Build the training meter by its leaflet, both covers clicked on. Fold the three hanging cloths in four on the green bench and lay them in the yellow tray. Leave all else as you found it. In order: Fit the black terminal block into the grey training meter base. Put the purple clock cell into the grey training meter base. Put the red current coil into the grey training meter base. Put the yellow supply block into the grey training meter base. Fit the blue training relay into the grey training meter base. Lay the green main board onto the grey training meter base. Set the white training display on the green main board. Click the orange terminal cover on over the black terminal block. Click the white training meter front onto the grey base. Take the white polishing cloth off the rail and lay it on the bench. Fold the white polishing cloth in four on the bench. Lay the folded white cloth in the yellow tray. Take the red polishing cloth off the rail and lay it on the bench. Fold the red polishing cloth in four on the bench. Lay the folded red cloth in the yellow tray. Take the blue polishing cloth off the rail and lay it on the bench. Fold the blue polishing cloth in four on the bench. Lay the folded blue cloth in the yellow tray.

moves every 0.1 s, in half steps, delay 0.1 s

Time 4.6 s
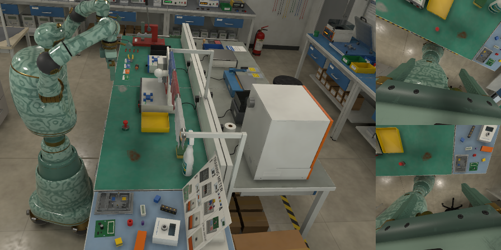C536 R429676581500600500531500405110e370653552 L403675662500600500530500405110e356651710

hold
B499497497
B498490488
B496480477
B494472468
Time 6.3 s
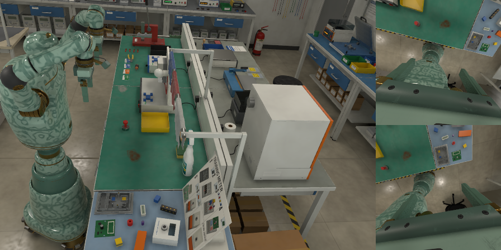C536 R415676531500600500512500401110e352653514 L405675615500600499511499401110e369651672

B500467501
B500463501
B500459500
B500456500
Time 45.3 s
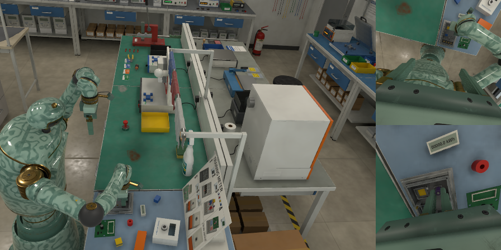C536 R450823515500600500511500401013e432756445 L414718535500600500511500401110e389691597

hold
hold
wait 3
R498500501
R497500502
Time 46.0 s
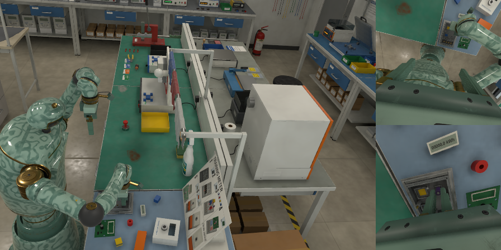C536 R450822515500600500511500401013e432756445 L415718535500600500511500401110e389691597

R497502502
R497504500
R499506498
R500506500
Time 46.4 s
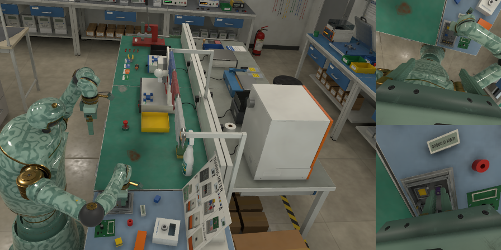C536 R450823515500600500511500401013e432757445 L415718535500600500511500401110e389691597

R500506500
R498504501
R498504501
R498506501
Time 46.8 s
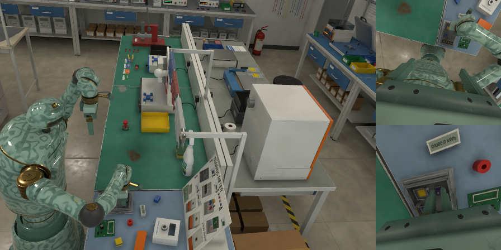C536 R450824515500600500511500401013e432757445 L414718535500600500511500401110e389691597

R500500500
hold
hold
hold
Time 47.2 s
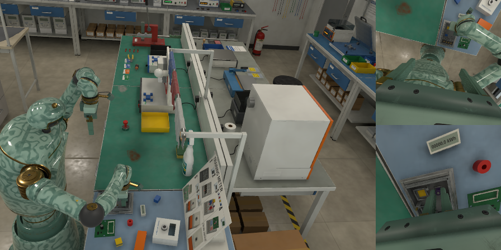C536 R450824515500600500511500401013e432757445 L415718535500600500511500401110e389691597

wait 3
R497500500
R497502500
R497504500
hold
R500506500
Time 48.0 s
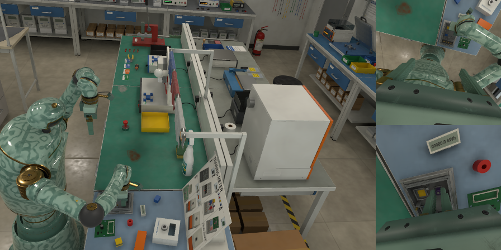C536 R450824515501600500511500401013e432757445 L414718535500600500511500401110e389691597

hold
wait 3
R500502500
R500498500500502500510
R500498500500500500507
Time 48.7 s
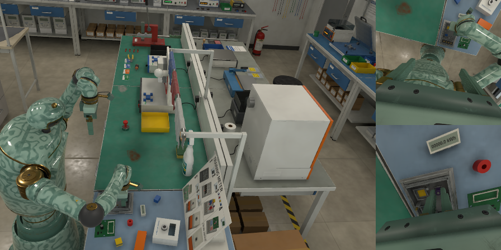C536 R450824515500600500511500401015e432757445 L414718535500600500511500401110e389691597

R497498500500500500500
hold
hold
hold
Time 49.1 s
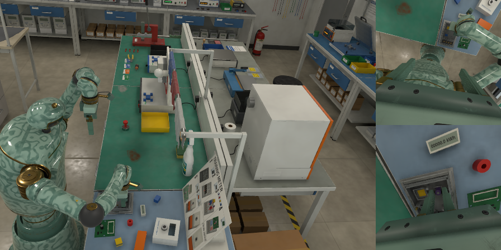C536 R450823515500600500511500401020e432757445 L415718535500600500511500401110e389691597

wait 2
R500478500
R502458496500500500507
R512454472
R522466445500500500507
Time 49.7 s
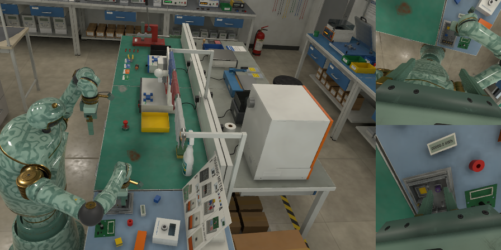C536 R450818514500600500511500401027e432754445 L415718535500600500511500401110e389691597

R531480426
R535492419500500500508
R537500417
R533508422
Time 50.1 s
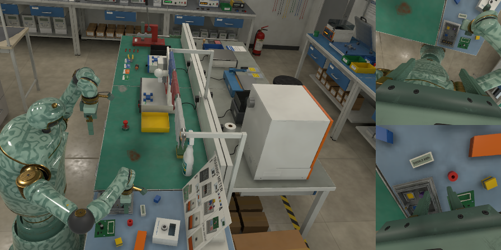C536 R458815496500600501511501401042e424753432 L415718535500600500511500401110e389691597

R521520451
R509530479
R502522496
hold
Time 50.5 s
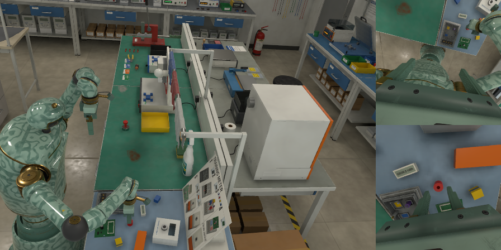C536 R461819489499600500511500401042e421756429 L415718535500600500511500401110e389691597

hold
R500512500500500500497
R501524502500500500494
R501528502
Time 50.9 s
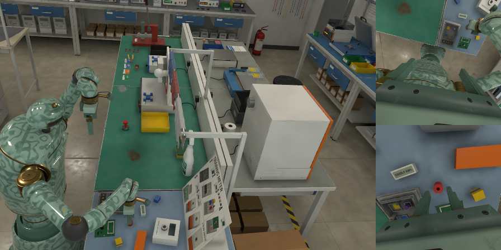C536 R461821489500600500511500401036e421757429 L414718535500600500511500401110e389691597

R501522502499500498500
R498512501
hold
R500500500
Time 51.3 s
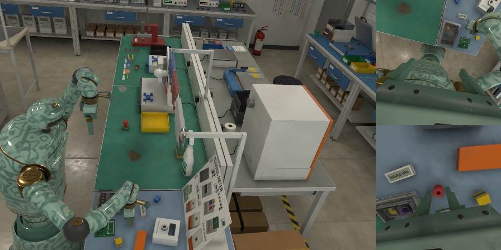C536 R461825490500600500511500401036e422759430 L415718535500600500511500401110e389691597

hold
R500498500500500500495
hold
R497498500500500500495
hold
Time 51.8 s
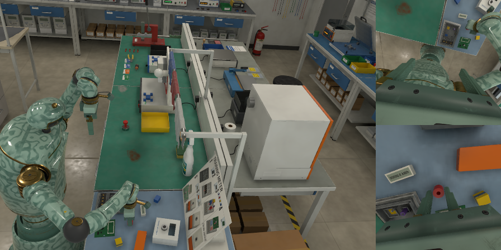C536 R461825489500600500511500401027e422759430 L415718535500600500511500401110e389691597

R500500500500500500495
R500500500
R498500501500500500495
R498500501500500500504
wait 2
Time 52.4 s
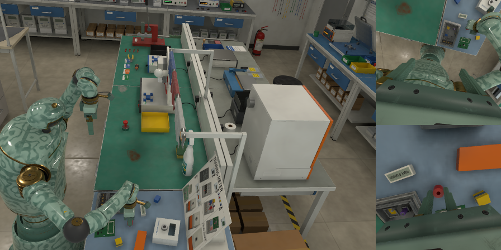C536 R461825490500600500511500401026e422759430 L415718535500600500511500401110e389691597

R500478500
R497456502
R485438510
R472436522
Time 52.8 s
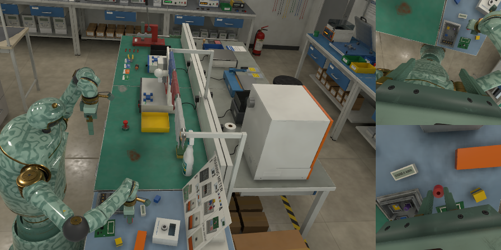C536 R460818490500600500511500401026e422756429 L415718534500600500511500401110e389691597

R456456541
R440482557
R432498563
R430500564
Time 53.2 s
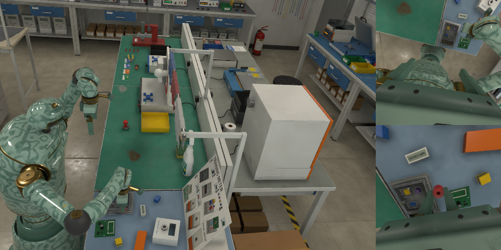C536 R451812499501600500511500401026e423751432 L415718535500600500511500401110e389691597

R432502563
R437506560
R457518540
R481528518
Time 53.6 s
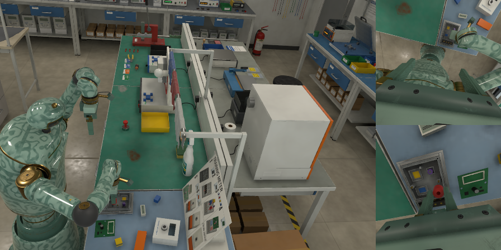C536 R437814513501600500511499401026e429749441 L414718535500600500511500401110e389691597

R495522503501500502500
hold
hold
hold
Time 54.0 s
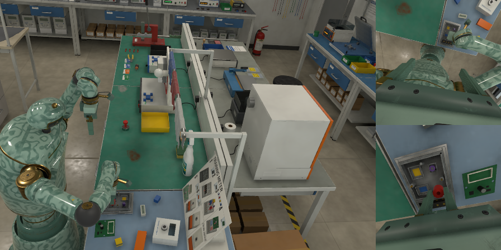C536 R437817513500600500511500401026e430751442 L415718534500600500511500401110e389691597

R500500500
R500504500
R498506501
R498506501
R498506501
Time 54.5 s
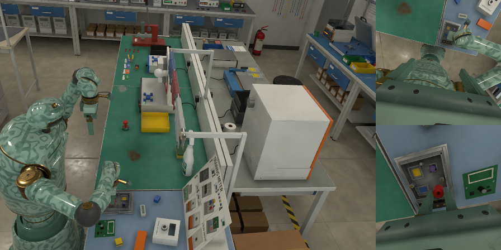C536 R437818513500600500511500401026e430752442 L415718535500600500511500401110e389691597

R500508500
R500508500
R499508498
R499508498
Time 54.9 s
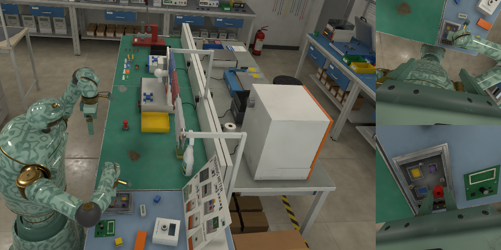C536 R437819513500600500511500401026e430753442 L415718535500600500511500401110e389691597

R498508501
R498508501
R500508500
R500508500
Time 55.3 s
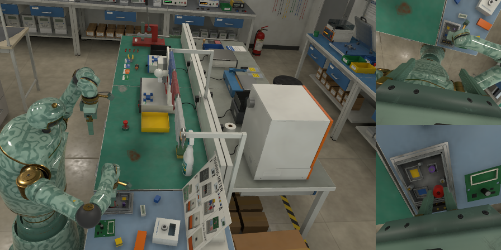C536 R437821513500600500511500401026e430754442 L415718535500600500511500401110e389691597

R500508500
R500508500
R500508500
R500498500
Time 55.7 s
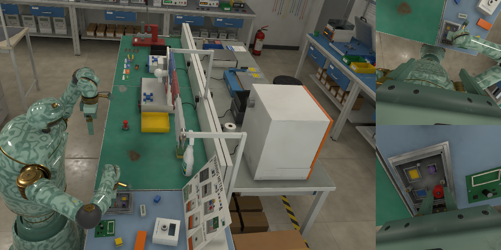C536 R437823513500600500511500401026e430755442 L414718535500600500511500401110e389691597

hold
hold
hold
hold
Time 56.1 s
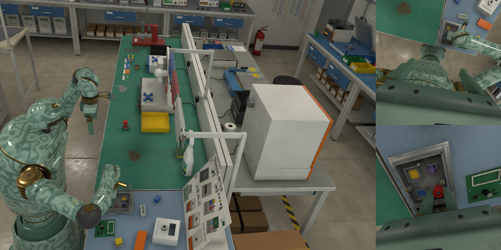C536 R437823513500600500511500401026e430755442 L415718535500600500511500401110e389691597

hold
hold
R500500500500500500510
R500500500500500500507
hold
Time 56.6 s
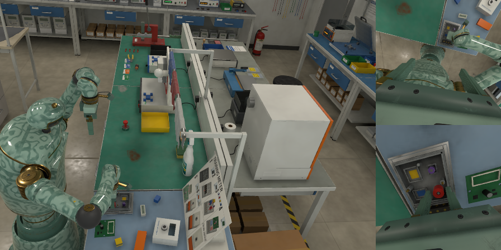C536 R437823513500600500511500401035e430755442 L414718535500600500511500401110e389691597

hold
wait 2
R497476500
R500454493500498500503
R509452464499492498500
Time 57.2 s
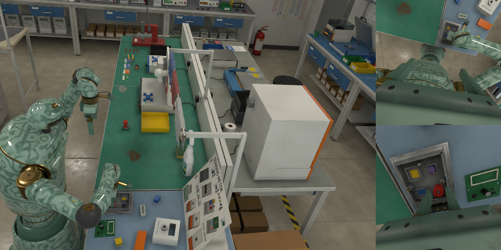C536 R437820513500600500511500401033e430754442 L415718535500600500511500401110e389691597

R519466433500486500500
R526482413500484500500
R531494405500482500504
R529500403499482498500
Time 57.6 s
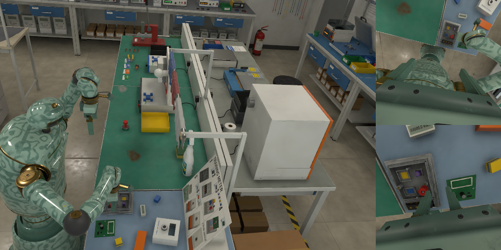C536 R442814496500600500522500402040e419752427 L415718534500600500511500401110e389691597

R529500403499482498500
R529498403500482500500
R531500402500482500504
R531502402499482498500
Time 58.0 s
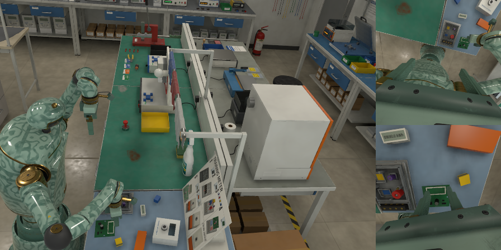C536 R448814475500600501535501406044e406755416 L415718535500600500511500401110e389691597

R527508410497482500500
R517522441497488500500
R508532477
R502524496
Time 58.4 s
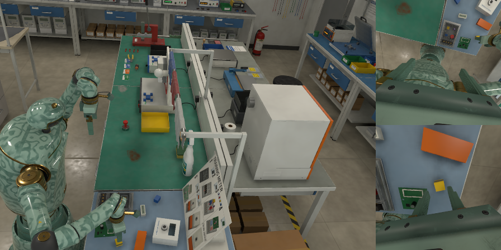C536 R452818462500600500543500410044e400758412 L415718534500600500511500401110e389691597

hold
hold
hold
hold
R500512500500500500497
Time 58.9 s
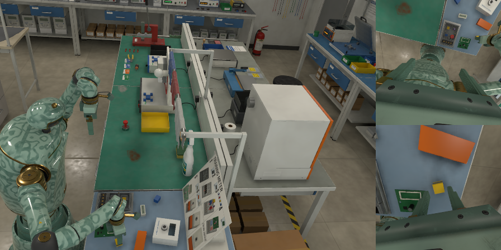C536 R452819462500600500543500410044e400758412 L414718534500600500511500401110e389691597

R500526500500502500494
R502530499
R500524500
R500514500
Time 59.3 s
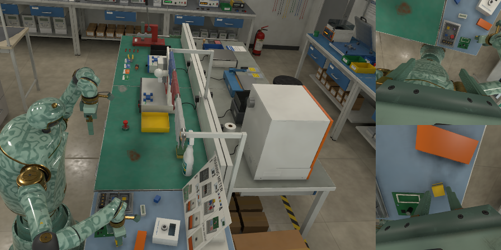C536 R453824462500600500542500409038e401760412 L415718534500600500511500401110e389691597

hold
hold
hold
R497498500502500499495
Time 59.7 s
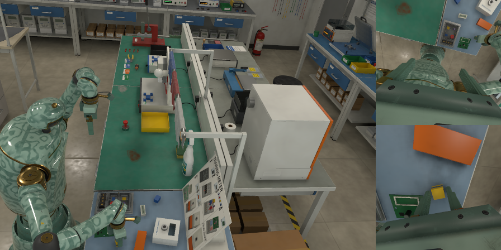C536 R453826462500600500542500409038e401760412 L415718535500600500511500401110e389691597

hold
R498500501500500500495
hold
R500500500500500500495
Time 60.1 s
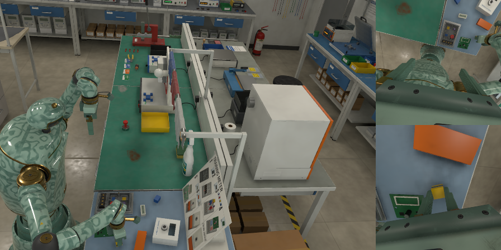C536 R452826462500600500542500409028e401760412 L415718535500600500511500401110e389691597

hold
R499498498500500500495
R498498501500500500504
hold
hold
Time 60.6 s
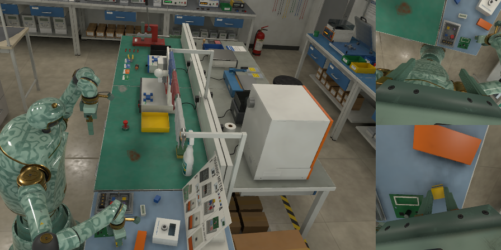C536 R452826462500600500542500409027e401760412 L415718534500600500511500401110e389691597

hold
R499478498
R498454501
R497434517500502500500
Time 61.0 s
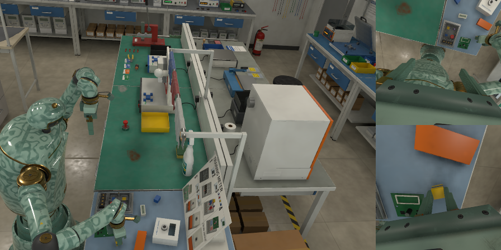C536 R452823462500600500542500409027e400760412 L415718534500600500511500401110e389691597

R497430537498506501500
R494454563498510501500
R493482586501512502500
R492496596501514502500
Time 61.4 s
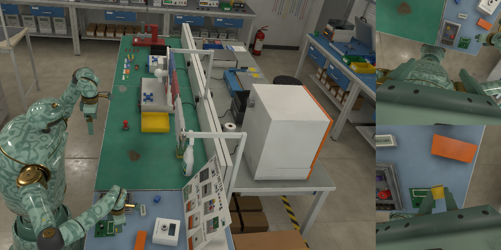C536 R452812472500600500537500407027e405756415 L414718535500600500511500401110e389691597

R492498596500514500500
R492498596500514500500e562480559
R492498596502514499500
R492498596502514499500
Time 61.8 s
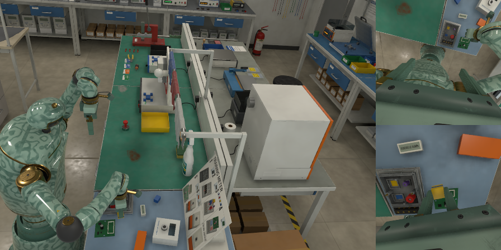C536 R451812492500600499527499404027e418753426 L415718534500600500511500401110e389691597

R491500597503514500500
R493498598501514502500
R492500596500512500500
R493508591502512499500
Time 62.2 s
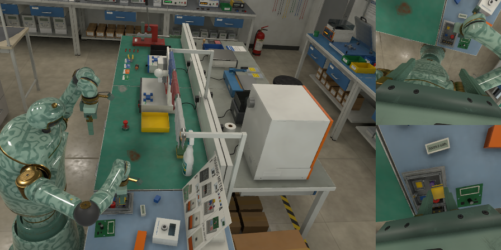C536 R449812515500600499517499401027e432749446 L415718535500600500511500401110e389691597

R493520581502512499500
R496530550
R499536520
R501524502
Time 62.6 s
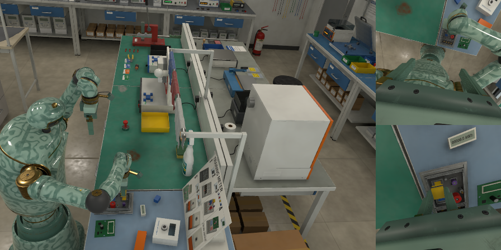C536 R448816527500600499511499401027e436750456 L415718535500600500511500401110e389691597

hold
R499500498
hold
hold
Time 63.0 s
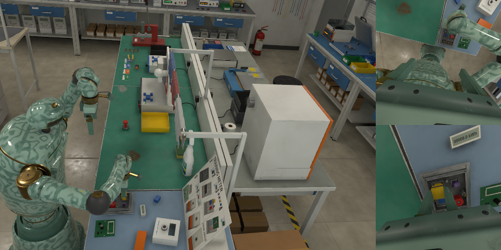C536 R448819527500600500511500401027e436752456 L415718535500600500511500401110e389691597

hold
R499502498
R500504500
R500506500
R498508501500502500500
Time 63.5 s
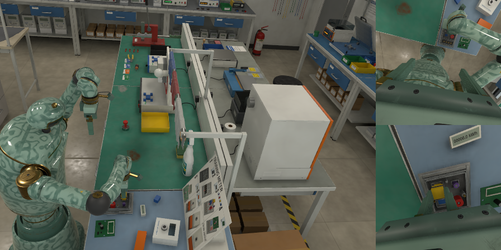C536 R448820526500600500511500401027e436753456 L415718535500600500511500401110e389691597

R497508500
R497506500
R500506500
R500506500
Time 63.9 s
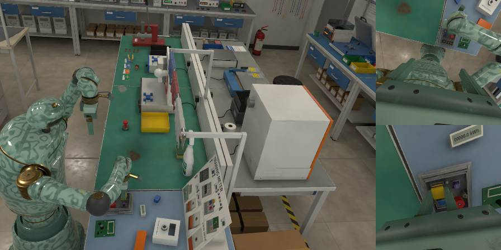C536 R448822526500600500511500401027e436754456 L415718535500600500511500401110e389691597

R500506500
R498508501
R498508501
R497508500
